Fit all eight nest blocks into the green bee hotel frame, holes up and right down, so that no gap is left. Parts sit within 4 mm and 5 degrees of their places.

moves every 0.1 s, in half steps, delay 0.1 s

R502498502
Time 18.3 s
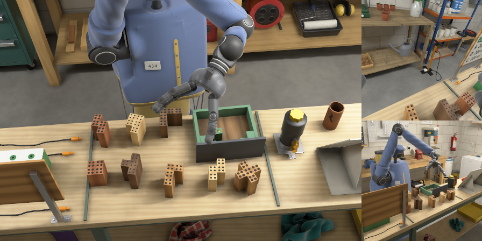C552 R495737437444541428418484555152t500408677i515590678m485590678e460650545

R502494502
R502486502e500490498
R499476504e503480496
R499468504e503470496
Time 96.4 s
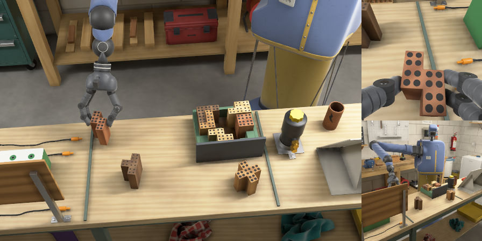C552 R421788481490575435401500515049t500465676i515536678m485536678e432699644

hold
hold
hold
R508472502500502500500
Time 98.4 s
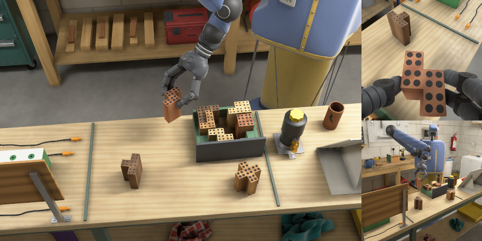C552 R492767489446575463444500583049t500465676i515536678m485536678e463649574

R581484507503526501500e614426411
R584482507503526501500e616434419
R585484509503526501500e616444429
R591482507502530499500e621448433
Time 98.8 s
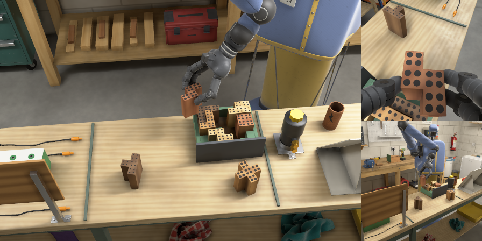C552 R509764491439575475461499592049t500465676i515536678m485536678e490634556

R598482507502532499500e626456436
R604486508502534499500e625466439
R605494510502534499500e622480441
R577512507502524499500e597490455
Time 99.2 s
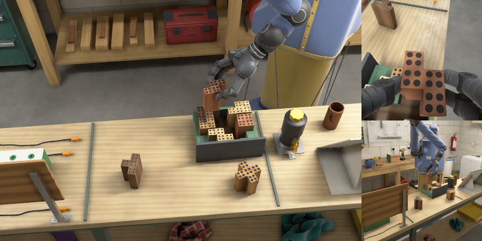C552 R531761494435575491485499599049t500465676i515536678m485536678e518625542

R538532504502512499500e568496469
R511528502e537498483
R503510501e511500495
hold
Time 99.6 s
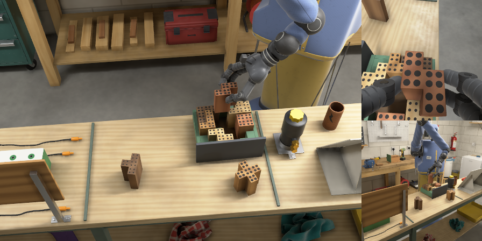C552 R535767494434575495491499600049t500465676i515536678m485536678e528624538

hold
hold
hold
R504500502
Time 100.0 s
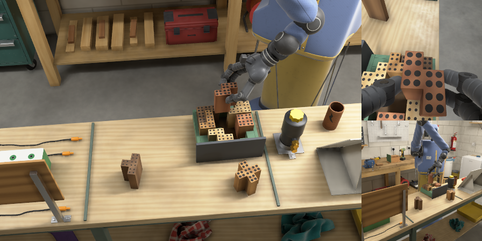C552 R535767494435575495491499600049t500465676i515536678m485536678e528624538

R501502502e513498498
R501506502501502502500e525492498
R501506502e528494496
R503506501e527494497
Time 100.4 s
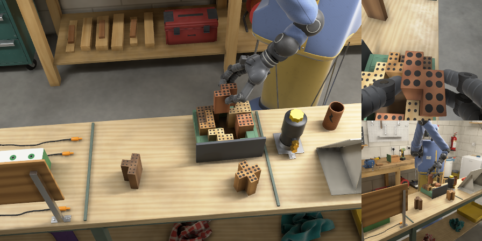C552 R535768494434575496492498600049t500465676i515536678m485536678e533622538

R501506502498500501500e525492498
R502508503e523494499
R503506501e523496499
R503506498e522496497
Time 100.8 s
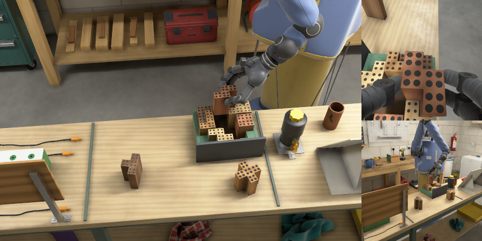C552 R534771494434575495492499600049t500465676i515536678m485536678e539620538

R504506499e511502495
R504508502e502508492
R501508502
R503506501
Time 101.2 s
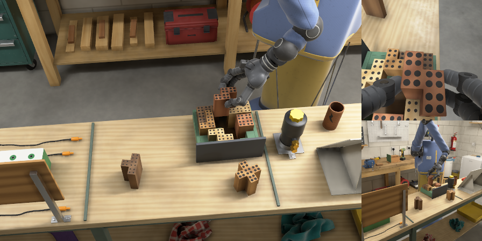C552 R534773494434575495492499600049t500465676i515536678m485536678e541621537

R503508501
R503508501
R503508501
R503506501
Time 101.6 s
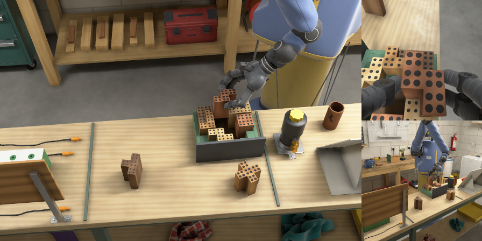C552 R534775494434575495492499600049t500465676i515536678m485536678e541622535

R503506501
R504508502
R504508502
R503506501
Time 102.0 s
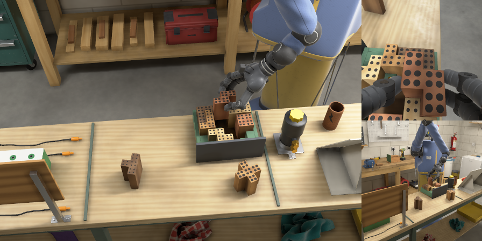C552 R534777494434575495492499600049t500465676i515536678m485536678e541624534

R503506501
R503508501
R503508501
R503506501
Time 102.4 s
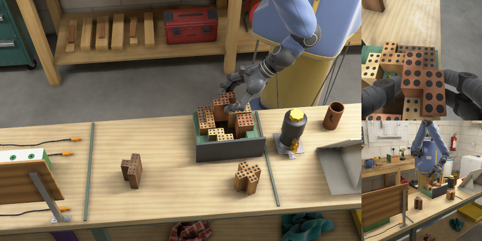C552 R534780494434575495492499600049t500465676i515536678m485536678e541626532

hold
R504498502
hold
hold
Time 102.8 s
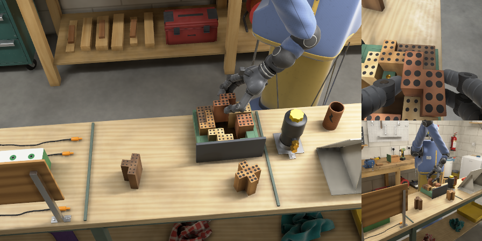C552 R534780494434575495492499600049t500465676i515536678m485536678e541626531

R503512501
R501528502
R501538502e505530471
R501538502
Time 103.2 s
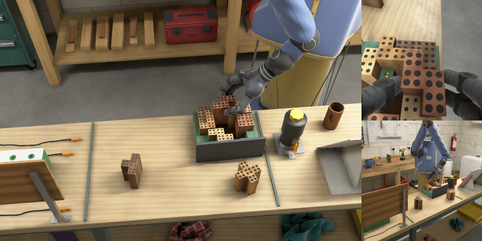C552 R534786494434575495492499600049t500464676i515536678m485536678e541630527

R503528501
R504518502
R502508503
hold
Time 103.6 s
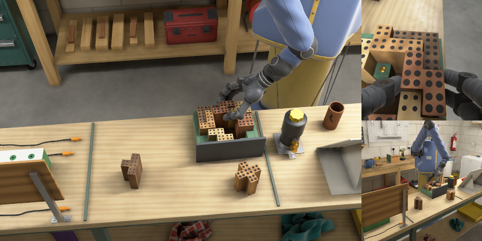C552 R534791494434575495492499600049t500464676i515536678m485536678e541634524

hold
R503498501
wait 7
Rt500515496i500488497m500487497
Rt500505499i500496499m500496499
Rt500499500i500501500m500501500
Rt500498500i500502500m500502500
Rt500497500i500503500m500503500
Rt500496500i500504500m500504500
hold
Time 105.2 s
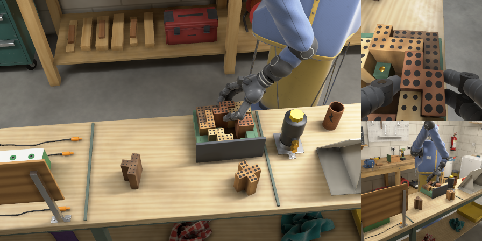C552 R534791494434575495491499600056t500460676i515539678m485539678e541634524

Rt500497500i500502500
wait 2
R503494501
R503474501
R502450499
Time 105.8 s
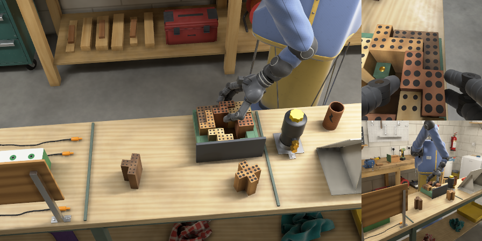C552 R534790494434575495491499600061t500458676i515541678m485541678e541632526

R504424492501496497500
R506408477502488492500t500495500i500505500m500505500e471436572
R509432448503474483500t500491500i500509500m500509500e445454570
R515468421505460475500t500492500m500508500e417486552
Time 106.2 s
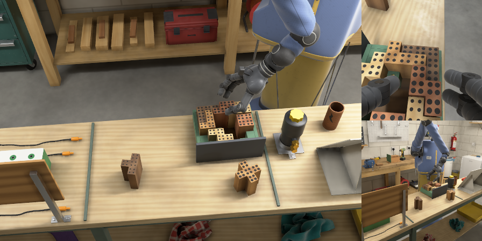C552 R535774490438578491484498599065t500455676i515543678m485543678e534620540

R512492406507454471500e403508538
R514500405510454472500e402522526
R517502405511454473500e409534514
R517500405514452474500e415544506
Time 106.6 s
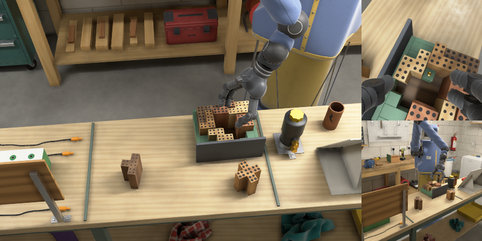C552 R538773470461590481452497588077t500449676i515549678m485549678e515624545

R516500404517452475500e409568488
R514504405518454476500e428574473
R515508402519454478500e472560461
R517506402520454480500e508548447
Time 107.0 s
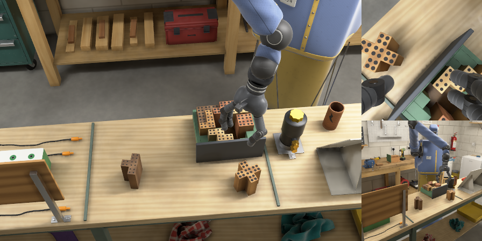C552 R542774449484598485424498565078t500449676i515549678m485549678e504636540

R519510406522454483500e520562429
R517522417520458487500e525576421
R510536450512474492500e519564442
R505540482503490498500e505542468
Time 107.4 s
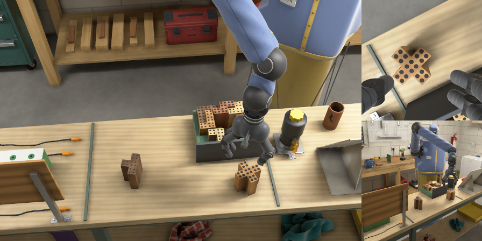C552 R546778429499600499407500538078t500449676i515549678m485549678e509648527

R503522501
R502504503
hold
hold
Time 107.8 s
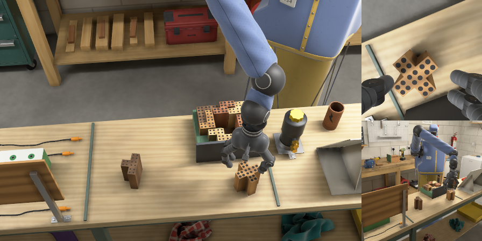C552 R546782429500600500407500536078t500449676i515549678m485549678e509651525

hold
hold
R507512500
R511528498502500499500t500504500i500496500m500496500
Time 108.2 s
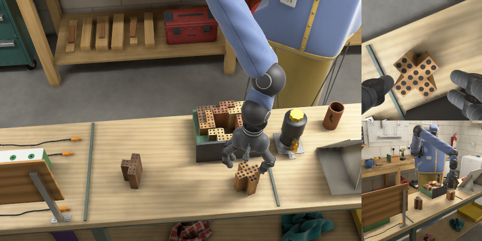C552 R546783429500600500407500536078t500449676i515549678m485549678e509651525

R509536499t500505500m500497500
R504532499t500503500m500497500
R503516501t500505500i500496500m500496500
Rt500500501i500499500m500499500
